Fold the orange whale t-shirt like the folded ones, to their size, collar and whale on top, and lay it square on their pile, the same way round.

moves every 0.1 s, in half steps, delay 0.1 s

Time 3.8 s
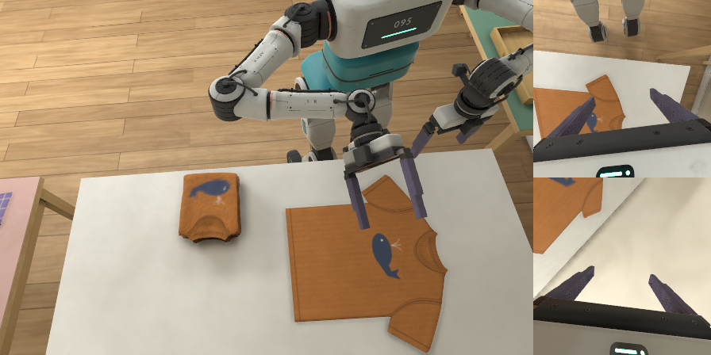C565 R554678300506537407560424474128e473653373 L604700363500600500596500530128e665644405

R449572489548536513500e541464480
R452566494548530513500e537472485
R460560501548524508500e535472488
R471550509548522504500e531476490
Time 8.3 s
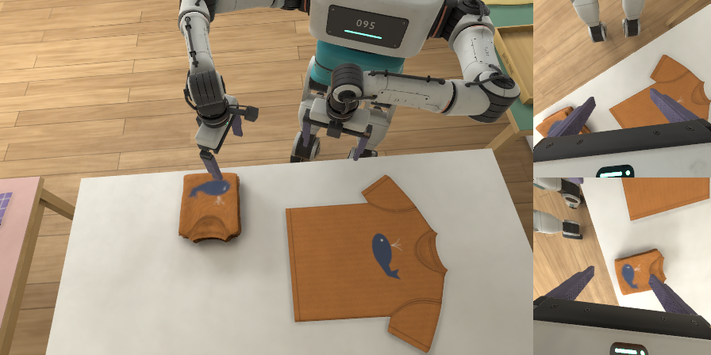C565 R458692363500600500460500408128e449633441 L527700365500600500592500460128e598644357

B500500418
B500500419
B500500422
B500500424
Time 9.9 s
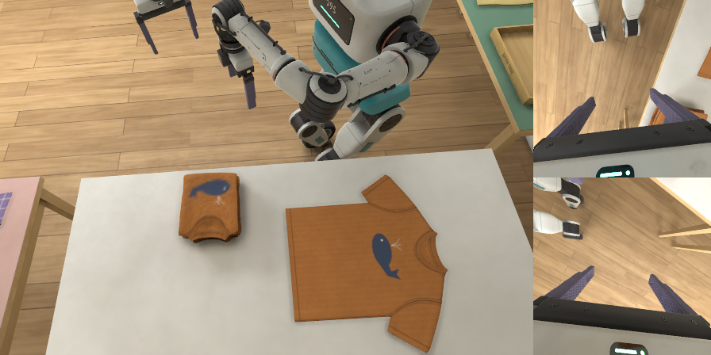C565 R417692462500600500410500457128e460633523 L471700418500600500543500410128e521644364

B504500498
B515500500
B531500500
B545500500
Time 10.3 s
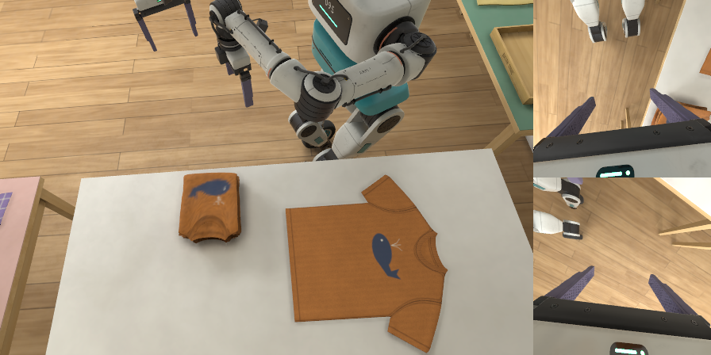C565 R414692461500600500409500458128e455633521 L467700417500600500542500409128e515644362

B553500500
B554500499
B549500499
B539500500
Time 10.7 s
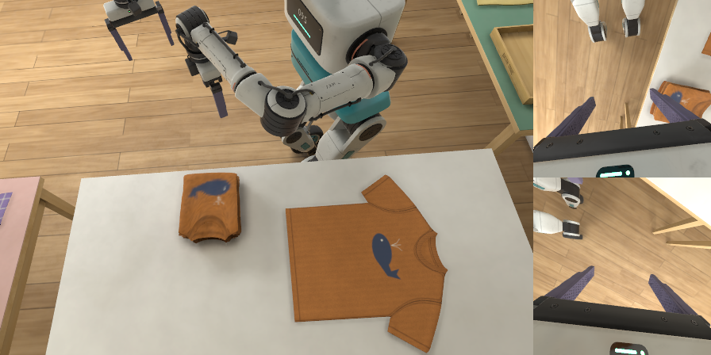C565 R392693452500600500409500458128e434633511 L446700407500600500542500409128e494644352

L503498501 B524500500
B509500500
R505496502
hold
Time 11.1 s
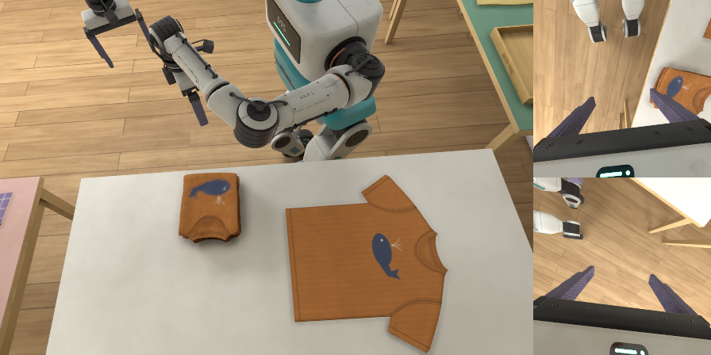C565 R384692448500600500409500458128e428633508 L438700404500600500542500409128e488644349

hold
hold
hold
hold
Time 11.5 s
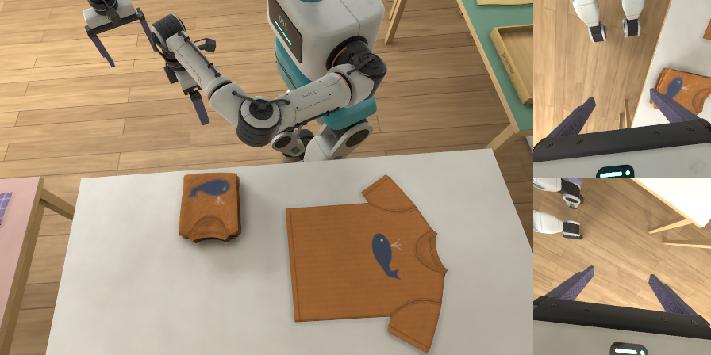C565 R385692448500600500409500458128e428633509 L438700404500600500542500409128e488644349

B503500500
B508500500
B510500500
hold
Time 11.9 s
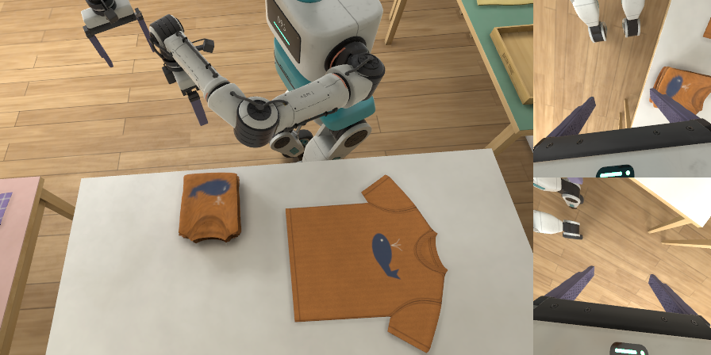C565 R382692447500600500409500458128e426633508 L436700403500600500542500409128e486644348

B502500505
B502500513
B503500522
R498502496 B505500530
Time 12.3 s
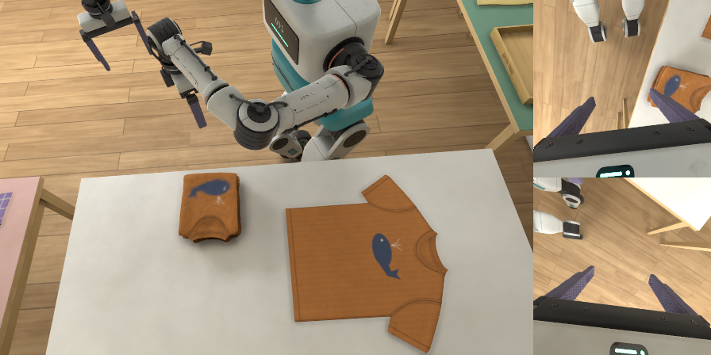C565 R381693439500600500411500454128e423633503 L437700397500600500546500411128e489644346

B506500538
R501500497 L502500499 B507500545
B509501552
L501500497 B510501559
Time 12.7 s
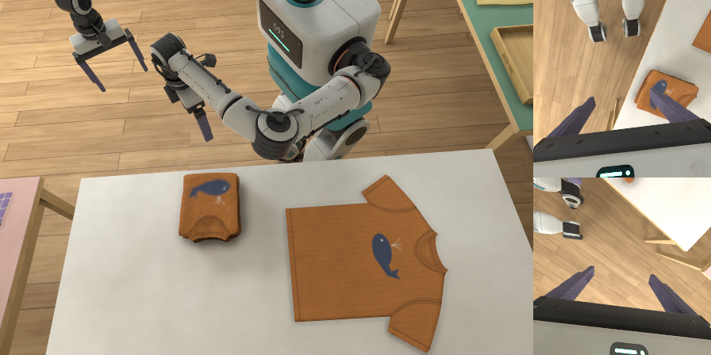C565 R382692418500600500418500443128e414633485 L442700384500600500557500418128e501644339

B511501565
B511500569
B512501573
B513501576
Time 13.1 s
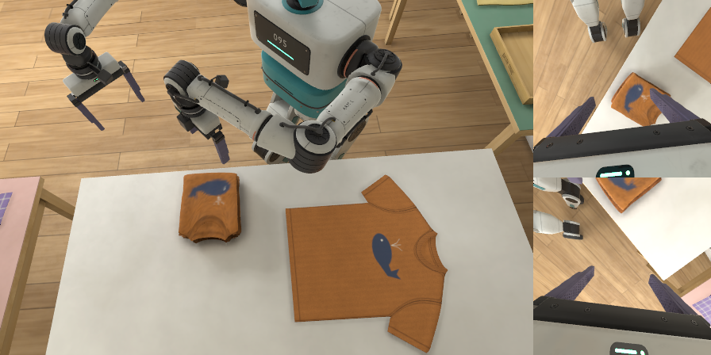C565 R387693385500600500431500427128e405633457 L454700364500600500573500432128e521644332

R501500497 B513501579
B513501580
B513501581
B513501580
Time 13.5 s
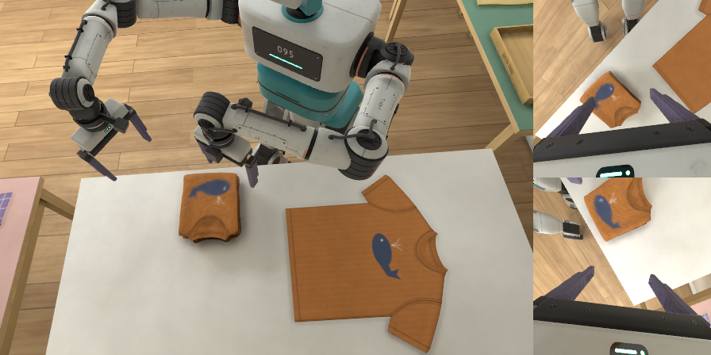C565 R406693343500600500454500411128e403634422 L475700341500600500589500454128e545644329

B513501579
B513501577
B512501573
B511501569
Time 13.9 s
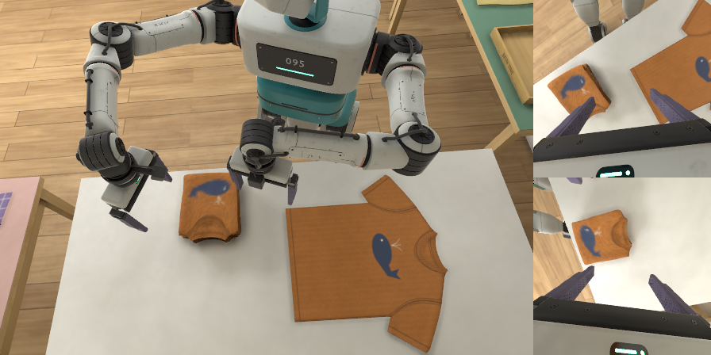C565 R430693313500600501476501403128e408633388 L498700327500600500597500476128e569644332

B510500565
B510500559
B509500552
R498500501 B508501546
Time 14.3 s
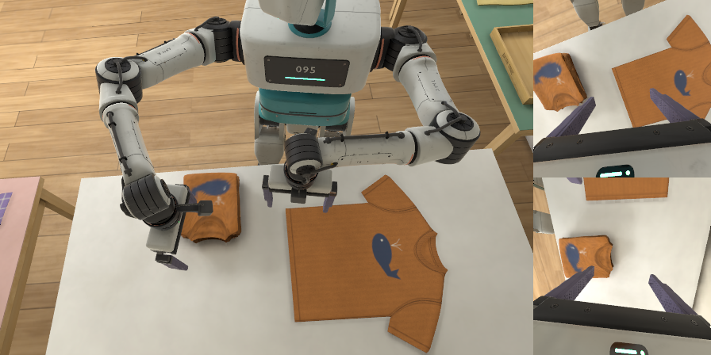C565 R449693297500600500491500400128e418633364 L514700321500600500600500492128e586644338

B506500539
B505500530
L498500501 B504500522
R498500501 B502500514
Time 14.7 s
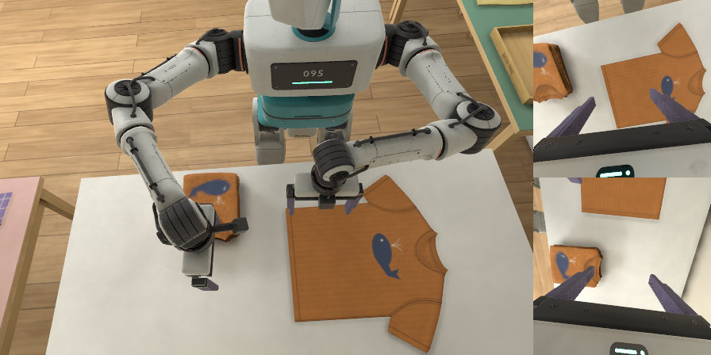C565 R463693288500600500501500400128e425633352 L525700319500600500600500501128e595644343

R498500501 L497500499
R496498502
hold
hold
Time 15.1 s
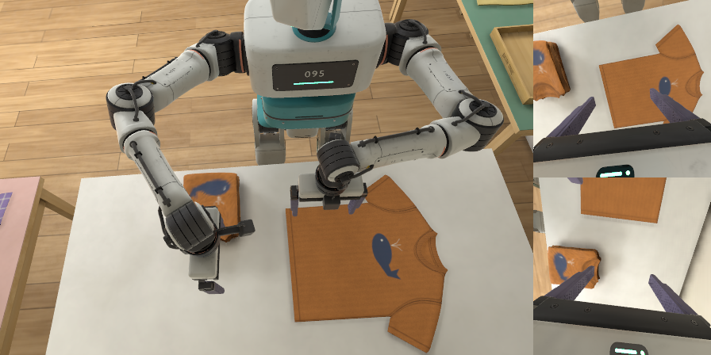C565 R463692288500600500502500400128e425633352 L525700319500600500600500502128e595644343

hold
hold
hold
R512502496500500500495 L514502492500508500495
R524504494500500500490 L531502486500514500490
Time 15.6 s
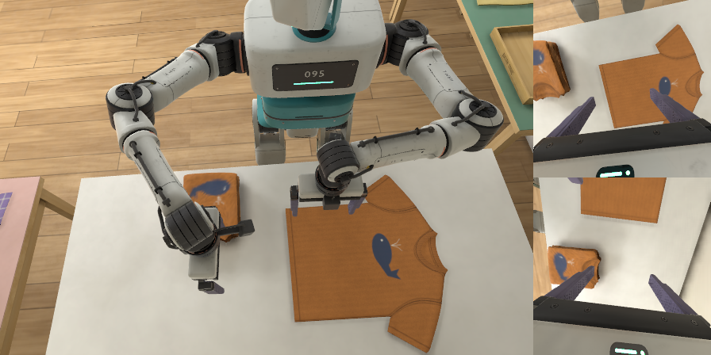C565 R464692288500600500502500400128e426634351 L526700319500600500600500501128e596645343

R532504492 L541504483500518500500
R534506491500500500485 L541504480500520500485
R536508492 L545504478500524500500
R538510491500498500495 L550506475500526500494
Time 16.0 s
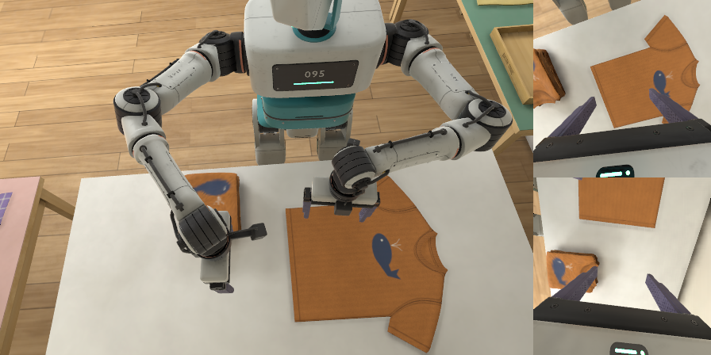C565 R471694286500600500502500400113e431634348 L534701315500600500599500487113e603647345

R542512489 L554506473500526500500
R543514488500500500495 L556506472500528500495
R543516488 L560508472500530500500
R546520489499498498495e536504487 L564510470499530498495
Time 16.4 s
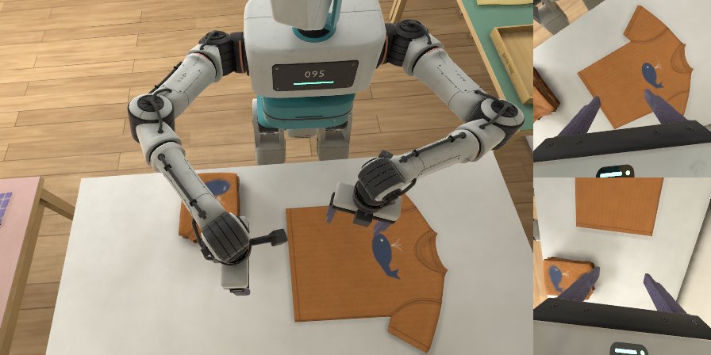C565 R481697283500600501503501400103e439636345 L548702308499600500593501463103e611649347

R548522488 L565512469499532498500e533504514
R547524486498498501495 L565514469500534500495e534502516
R545530487 L566514467500534500500e531506515
R545536487500500500495 L568518466499534498495e528512514
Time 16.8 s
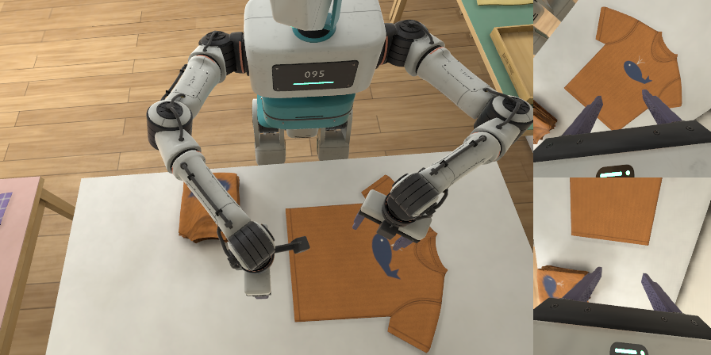C565 R491702281500600500504500400093e449638342 L561705302499600500583501444093e618651350

R542538489 L568518466499534498500
R539540488499500498495 L569522467500534500495
R537544489497498499500 L567526468500534500500
R535546490498498501495 L566528467497534499495
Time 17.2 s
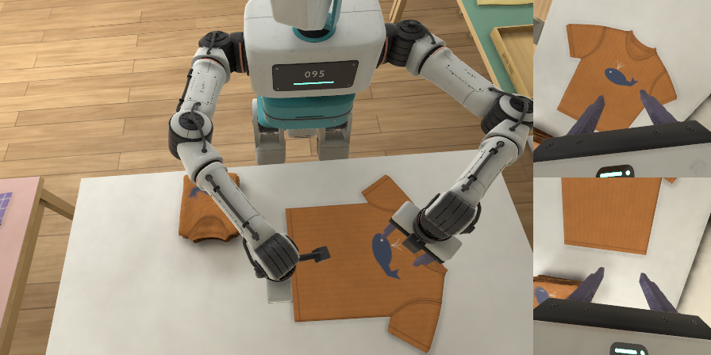C565 R501712278500600500505500400083e457644339 L578710294499600501563501422083e623654353

R531548490 L564530468497532499500
R525550491500500500495 L563534469499532498495
R521552493 L556540470500532500500
R520552494499498498495 L554544473500530500495
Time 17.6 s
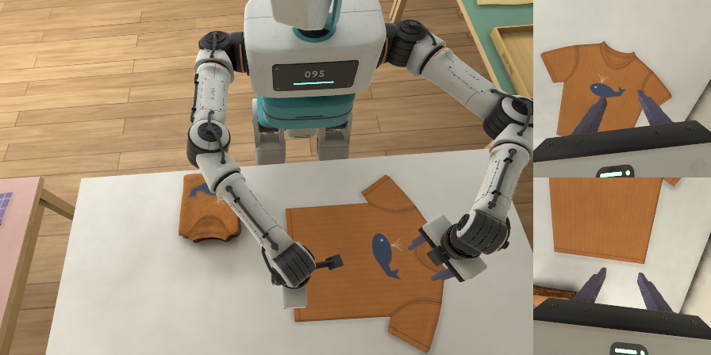C565 R506721276500600500505500400073e464651338 L590717288500600500544500410073e625658354

R517550493 L548548476499528498500
R513550495500500500495 L540552478497528499495
R509548495 L533554482497526499500e502514499
R507546496498500501495e514520501 L529556487499524498495
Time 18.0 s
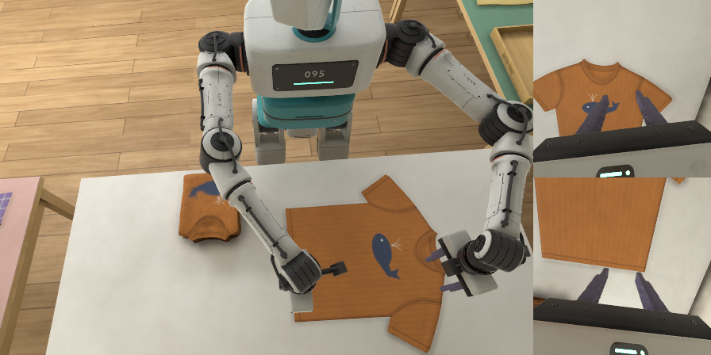C565 R509733275500600501505501400063e469659338 L600728283499600500524500403063e625662354

R505544497e514514501 L521554489499522498500
R506542499 L514554492500518500500
R504542500 L511552494500512500500
R504536498 L506548494498508501500
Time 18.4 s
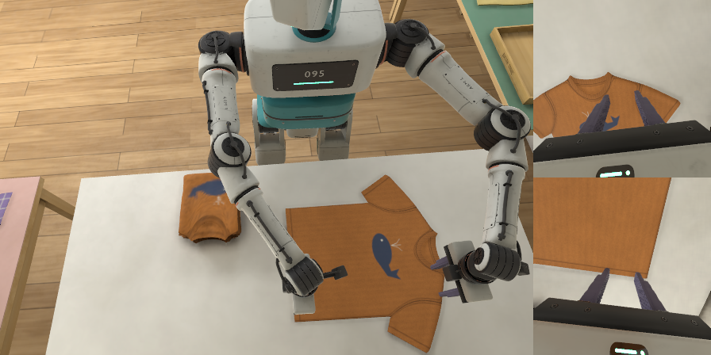C565 R511742275500600500506500400058e472663338 L605740281500600501509501400058e623667353

R502530499 L504542498
R500526500500498500497 L502536499499500498497
R499516498500498500497 L499520498
L500506500500500500500
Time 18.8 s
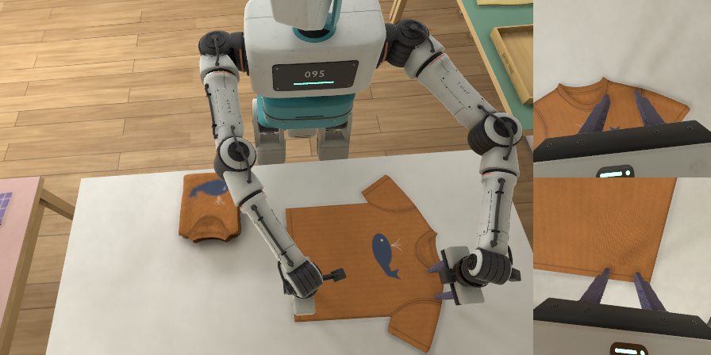C565 R511749275500600500506500400058e474667339 L606749281500600500506500400058e622670353

L500500500
hold
hold
hold
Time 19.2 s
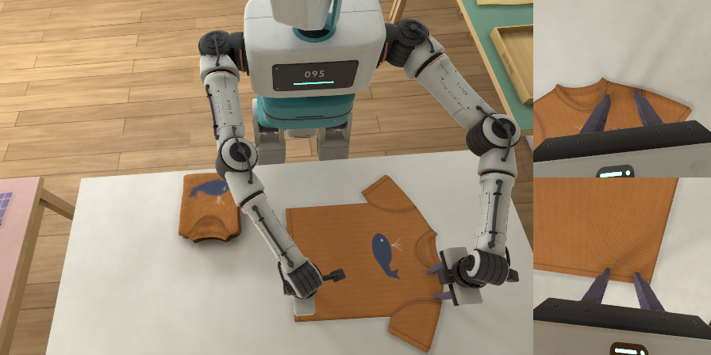C565 R511749275500600500506500400055e474667339 L605749280500600500506500400055e622671353

R500502500
R500504500 L500502500
R501508502 L500504500
R500508500 L500504500
R500508500 L500504500
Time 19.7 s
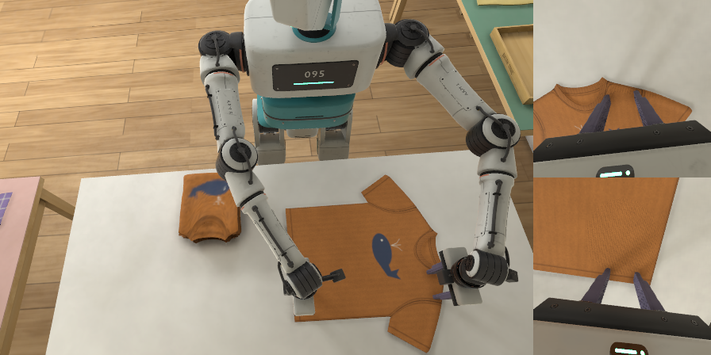C565 R511750275500600500506500400055e475668339 L605749280500600500506500400055e622671353

R500506500
R500506500 L500502500
R500508500 L500504500
hold
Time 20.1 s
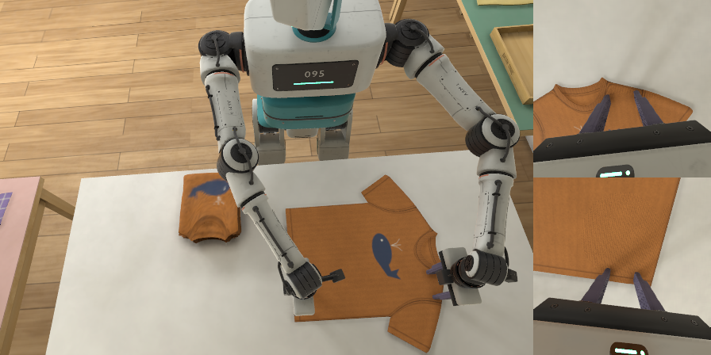C565 R511751275500600500506500400055e475668339 L605750281500600500506500400055e622671353

L500504500
L500504500
L500504500
hold
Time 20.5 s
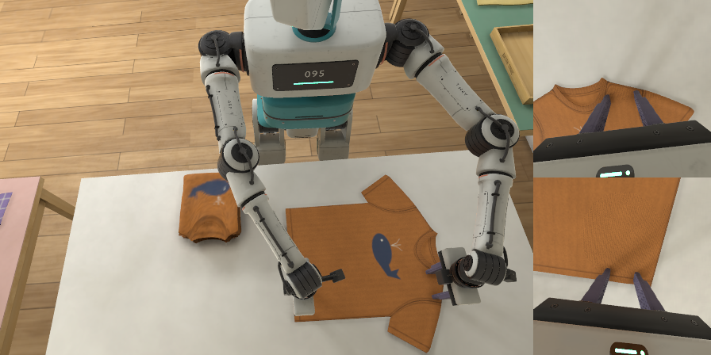C565 R511751275500600500506500400055e475668339 L605751281500600500506500400055e622671353

L500504500
L500506500
hold
R500508500500500500494 L500506500500500500494
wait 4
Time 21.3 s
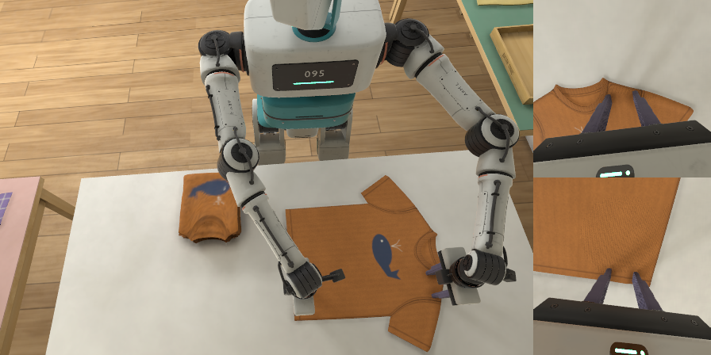C565 R511751275500600500506500400050e475669339 L605751281500600500506500400050e622672353

hold
R500508500500500500495 L501508497500500500495
hold
L500506500
hold
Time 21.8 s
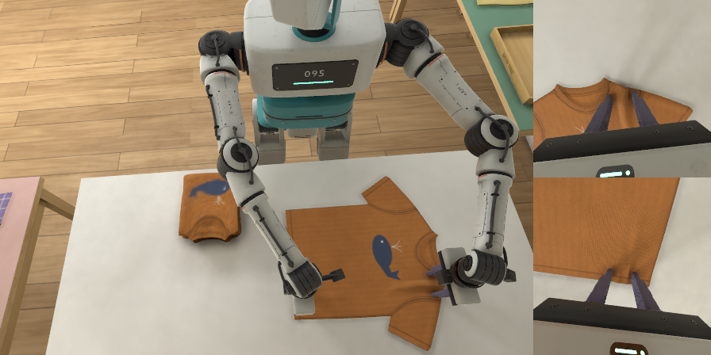C565 R511751275500600500506500400045e475668339 L605751281500600500506500400045e622672353

R500508500500500500494 L502508499500500500495
hold
L502506499
hold
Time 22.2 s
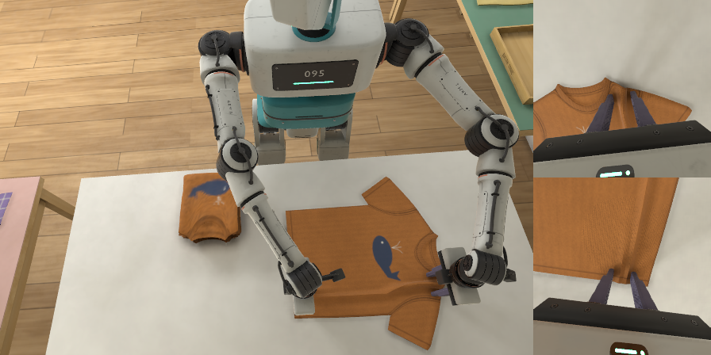C565 R511751275500600499506499400040e475668339 L605751281500600500506500400040e622672353

R499508498502500499495 L501506497500500500494
hold
L500508500
hold
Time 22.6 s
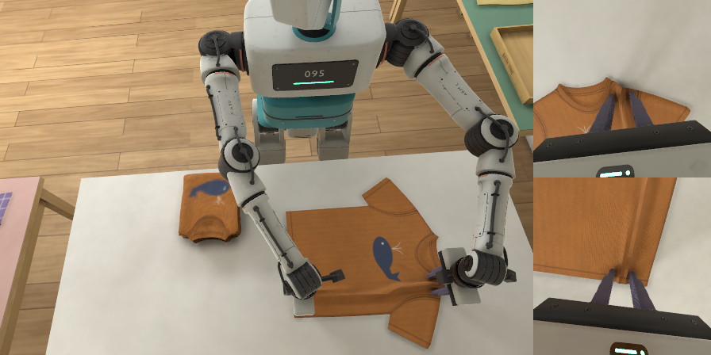C565 R511751275500600500506500400035e475669339 L605751281500600500506500400034e622672353

R500508500500500500495 L500506500500500500496
hold
hold
R498510501
R498510501500500500494 L502508499500500500494
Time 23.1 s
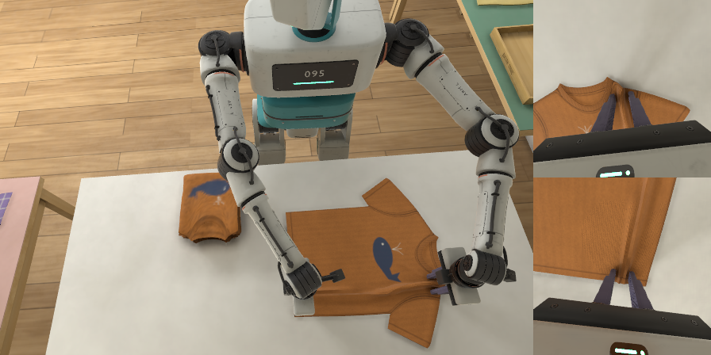C565 R511751275500600500506500400030e475669339 L605751281500600500506500400031e622672353

R498508501
hold
L502506499
R499510498501500502495 L502506499500500500494
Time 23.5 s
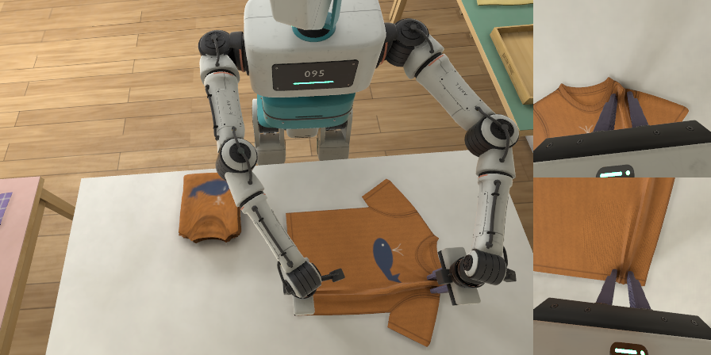C565 R511751275501600499506499400025e474668339 L605751281500600500506500400025e622672353

hold
R498508501
hold
R498510501500500500494 L502508499500500500495
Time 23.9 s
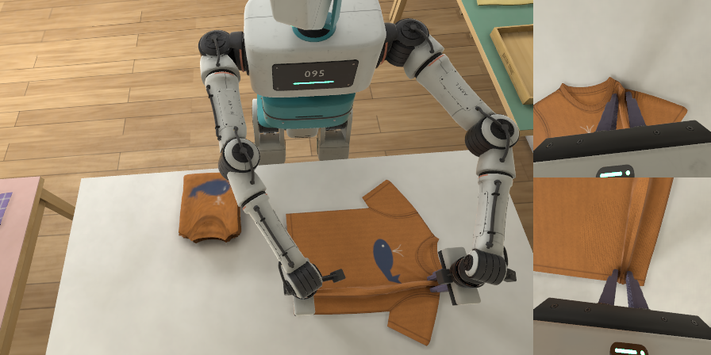C565 R511751275500600500506500400020e475669339 L605751281499600500506500400019e622672353

hold
hold
hold
R500510500502500499495 L502506499501500497495
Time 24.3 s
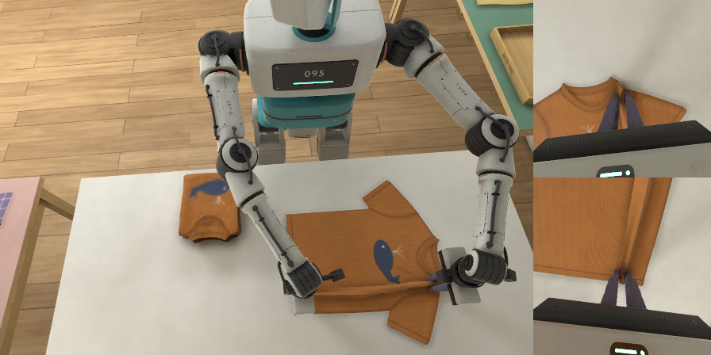C565 R511751275500600499506499400015e474668339 L605751281499600500506500400015e622672353

hold
L500508500500500500500
R498508501
R498510501501500502496 L502508499500500500497
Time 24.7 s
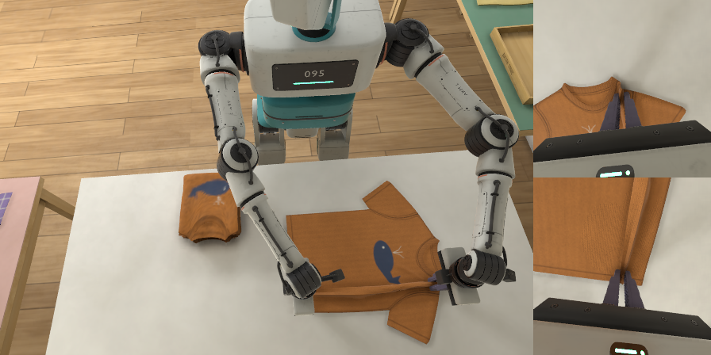C565 R511751275501600500506500400011e475668339 L605751281500600500506500400011e622672353

R500510500501500502504 L502506499500500500497
L502508499
hold
R498510501500500500490
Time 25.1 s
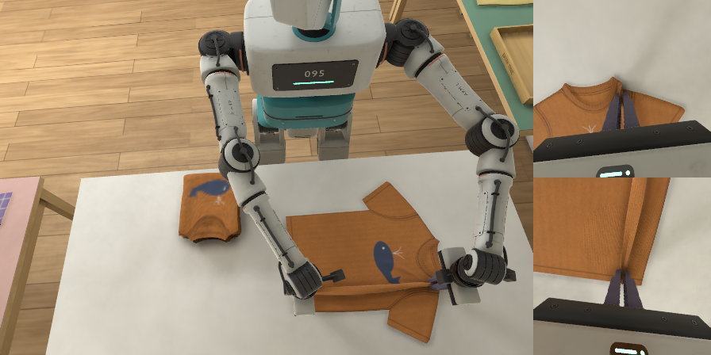C565 R511751275500600500506500400008e476669339 L605751281500600499506499400007e622672353

hold
hold
hold
hold
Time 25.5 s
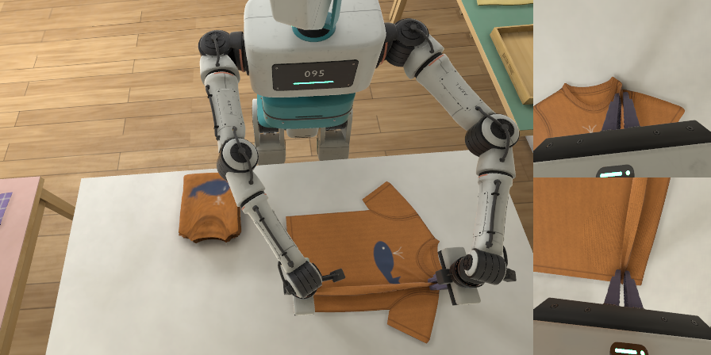C565 R511751275500600499506499400007e475668339 L605751281500600499506499400007e622672353

R498508501
hold
R500510500
hold
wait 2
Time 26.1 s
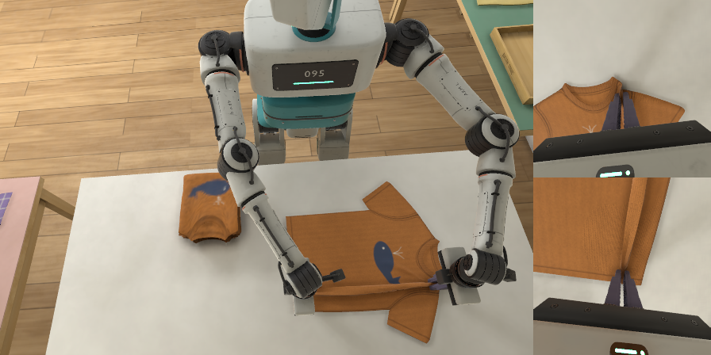C565 R511751275500600499506499400007e475669339 L605751281500600499506499400007e622672353

hold
L500510500
R498508501
L500508500
R500510500
hold
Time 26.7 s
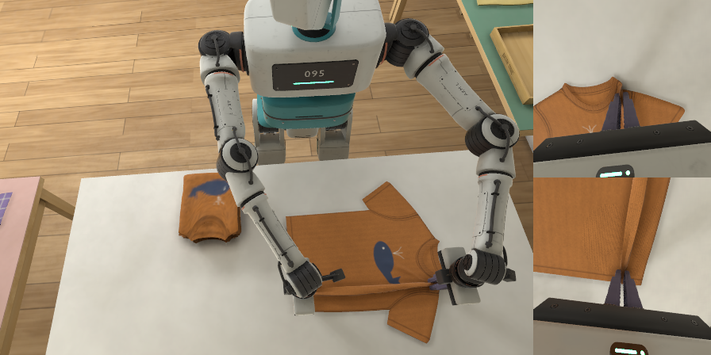C565 R511751275500600499506499400007e475669339 L605751281500600499506499400007e622672353

hold
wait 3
R498508501
hold
hold
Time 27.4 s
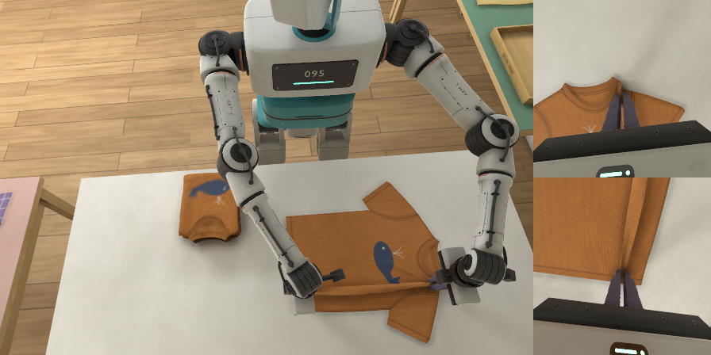C565 R511751275500600499506499400007e475668339 L605751281500600499506499400007e622672353

R500510500
hold
hold
hold
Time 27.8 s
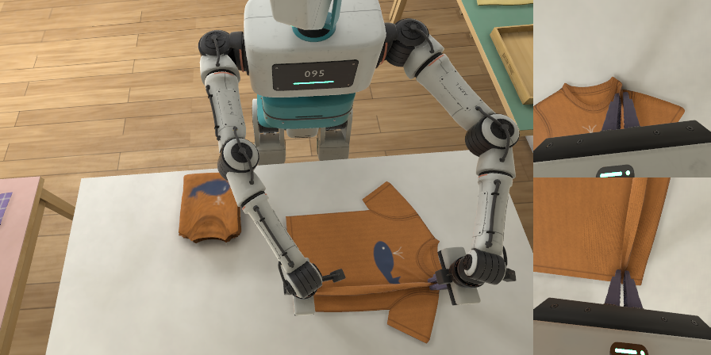C565 R511751275500600499506499400007e475669339 L605751281500600499506499400007e622672353

hold
hold
R498508501
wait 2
R500510500
hold
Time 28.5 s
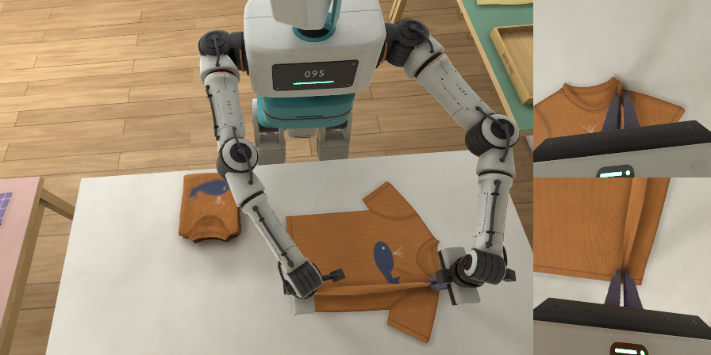C565 R511751275500600499506499400007e475669339 L605751281500600499506499400007e622672353

hold
hold
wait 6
R498508501
hold
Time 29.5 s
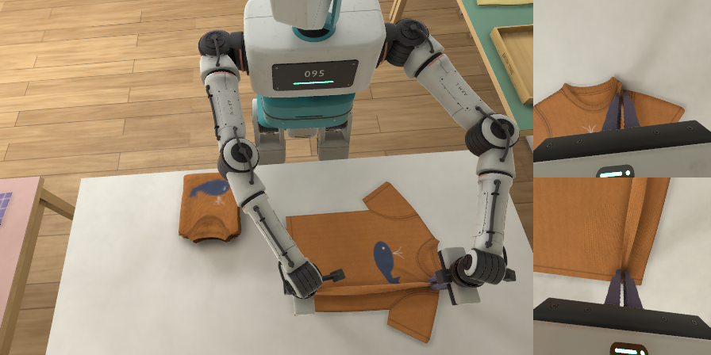C565 R511751275500600499506499400007e475668339 L605751281500600499506499400007e622672353

R500510500
hold
hold
hold
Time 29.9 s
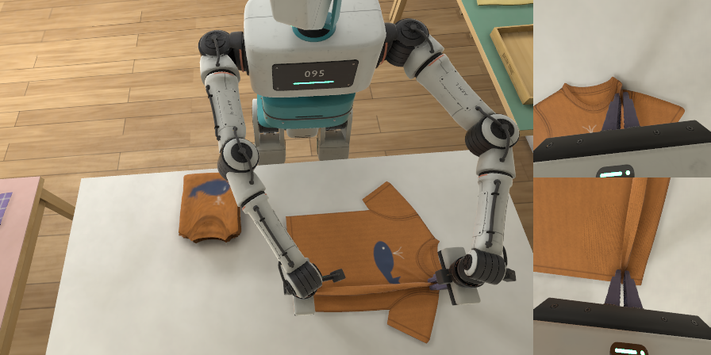C565 R511751275500600499506499400007e475669339 L605751281500600499506499400007e622672353

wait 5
R498496501 L502498499
R497484499499500498500 L504484498
R497472499497500499500 L502472499497500499500
R498464501497500499500 L500464500496500500495
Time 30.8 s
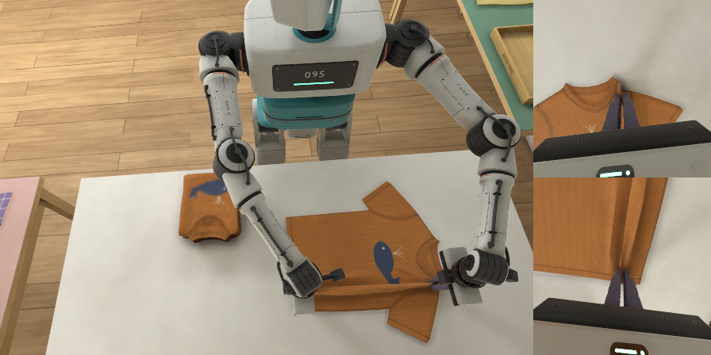C565 R511746275500600498506498400007e471666338 L605747280500600498506498400006e623670353

R500462500496500500500 L502462499496500500500
R499462498496500500500 L501460497496500500500
R498458496493500499500 L499458498495500498500
R496456497493500499500 L499456498493500499500
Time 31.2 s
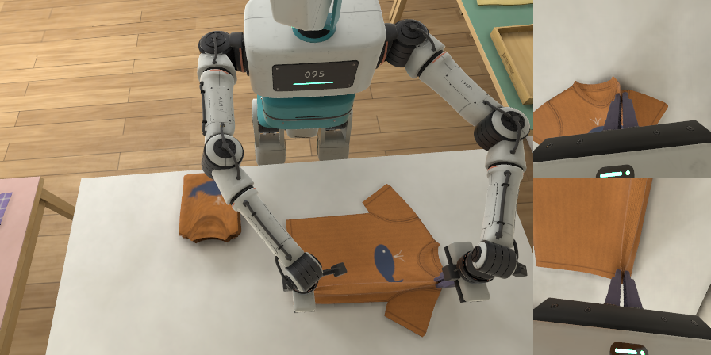C565 R511739274501600494506494400007e465659338 L606739280500600495506495400004e627667355

R496454497493500499500e476462502 L498454496491500500500
R497452495491500500500 L499454494491498500500
R495450491488500499500 L495450491490500499500
R494448489488500499500 L493448490488500499500e513476507
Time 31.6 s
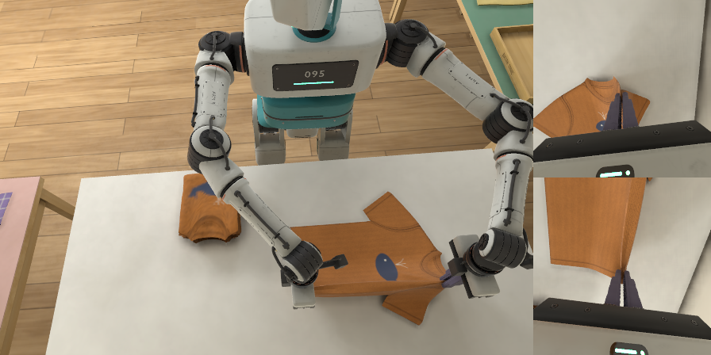C565 R510727273501599486506486401007e460651338 L605727278501599486506486401004e630663358

R492446489488500499500 L492446489488500499500e510472510
R492446489488500499500 L493448488488500499500
R491446487488500499500 L493446488487500500500
R491446487487500500500e481460510 L491444487487500500500
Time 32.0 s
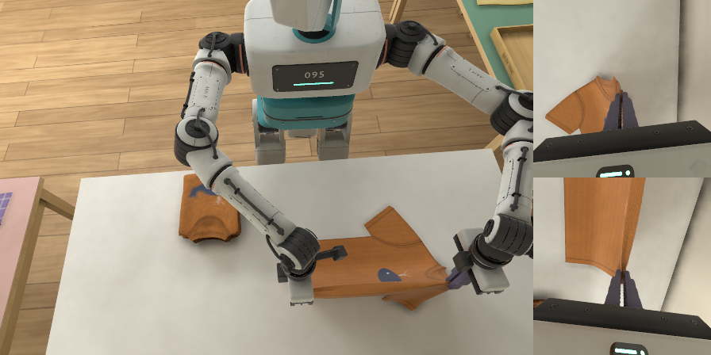C565 R508716270502598478506478403007e455645339 L603716276501598478506478403004e632658360

R492446489487500500500 L491444487486500499500
R491446487488500499500 L491446487487500498500
R488446486487500498500 L490446485488500499500
R487444484486500499500 L487446484488500499500
